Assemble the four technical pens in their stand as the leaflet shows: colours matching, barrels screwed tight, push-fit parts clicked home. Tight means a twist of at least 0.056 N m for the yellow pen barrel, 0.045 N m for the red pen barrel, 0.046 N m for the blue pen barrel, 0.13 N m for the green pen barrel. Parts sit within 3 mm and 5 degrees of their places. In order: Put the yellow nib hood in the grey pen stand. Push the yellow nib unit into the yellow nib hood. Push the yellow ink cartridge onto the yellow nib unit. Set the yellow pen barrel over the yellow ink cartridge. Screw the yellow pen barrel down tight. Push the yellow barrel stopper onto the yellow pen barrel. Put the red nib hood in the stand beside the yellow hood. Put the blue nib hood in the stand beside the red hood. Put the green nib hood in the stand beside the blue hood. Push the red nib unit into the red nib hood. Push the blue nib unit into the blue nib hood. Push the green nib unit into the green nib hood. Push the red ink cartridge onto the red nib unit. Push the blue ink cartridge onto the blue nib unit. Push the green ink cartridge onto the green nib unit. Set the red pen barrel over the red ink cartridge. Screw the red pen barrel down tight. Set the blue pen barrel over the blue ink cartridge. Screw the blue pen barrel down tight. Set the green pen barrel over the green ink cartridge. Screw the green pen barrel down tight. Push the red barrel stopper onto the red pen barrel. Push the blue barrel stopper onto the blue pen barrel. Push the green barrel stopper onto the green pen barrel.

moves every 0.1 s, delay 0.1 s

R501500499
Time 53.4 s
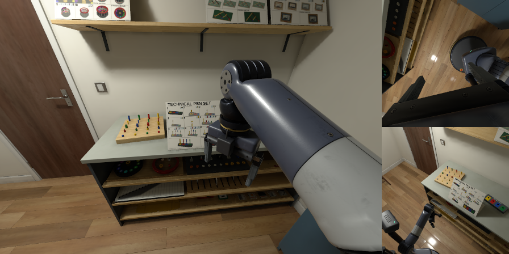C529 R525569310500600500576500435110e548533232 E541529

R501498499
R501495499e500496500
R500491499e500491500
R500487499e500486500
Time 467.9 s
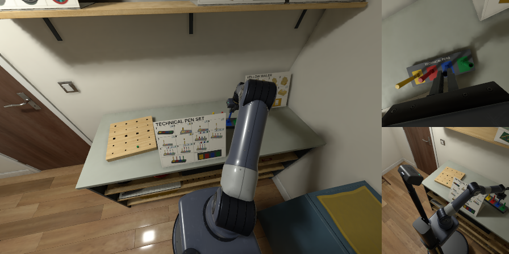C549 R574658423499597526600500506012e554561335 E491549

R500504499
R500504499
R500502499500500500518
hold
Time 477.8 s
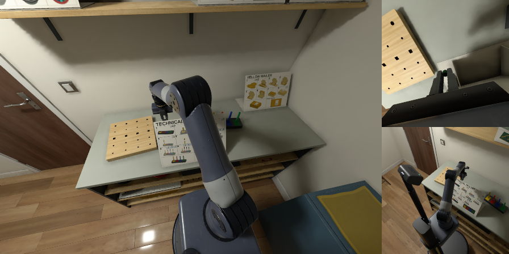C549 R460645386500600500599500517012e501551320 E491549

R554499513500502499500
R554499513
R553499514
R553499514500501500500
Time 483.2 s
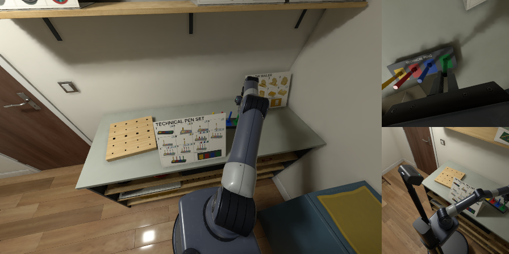C549 R590659423500600500600500507012e563583345 E491549

hold
hold
R500502499
R500505499
R499504499
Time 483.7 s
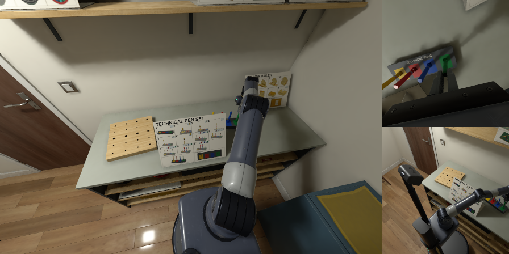C549 R590659423500600500600500507012e563583345 E491549

R499502499500500500518
hold
hold
hold
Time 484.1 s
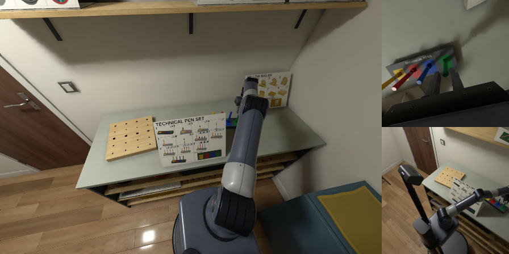C549 R590661423500600500600500507030e563583345 E491549

hold
hold
R500490499
R500480498500500500510
R499473495
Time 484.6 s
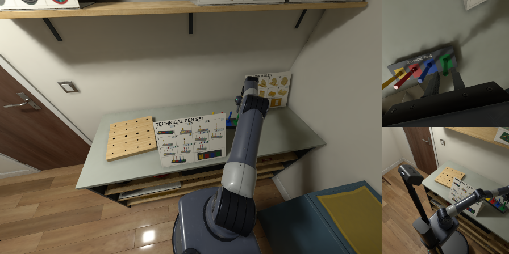C549 R590660423500600499600500507030e563583345 E491549

R496471490500500500536
R493470481
R490472474500500500540
R490476471500500500540
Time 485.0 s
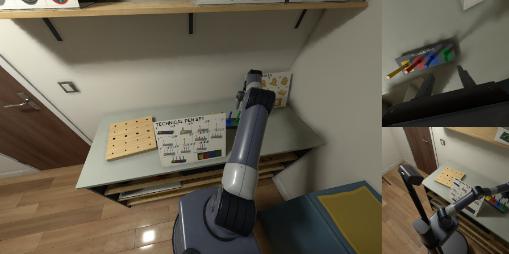C549 R588646417500600500600500507063e561572340 E491549

R490481473500500500540
R493487479500500500534
R495492487
R498496493
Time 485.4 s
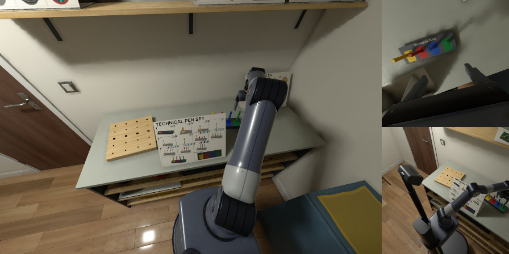C549 R585639408500600500600500507094e558557331 E491549

hold
hold
hold
hold
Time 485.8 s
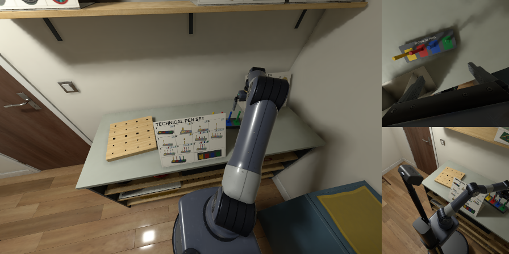C549 R584638407500600500600500507110e557556330 E491549

hold
hold
hold
hold
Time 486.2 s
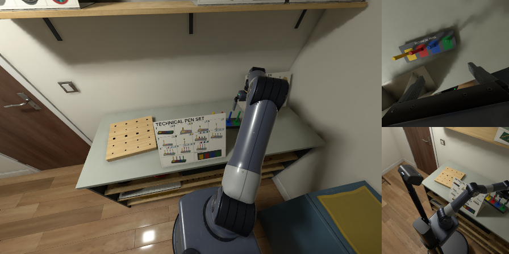C549 R584638407500600500600500507110e557556330 E491549

hold
hold
hold
hold
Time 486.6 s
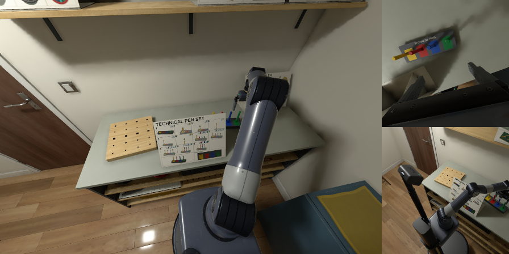C549 R584638407500600500600500507110e557556330 E491549

done
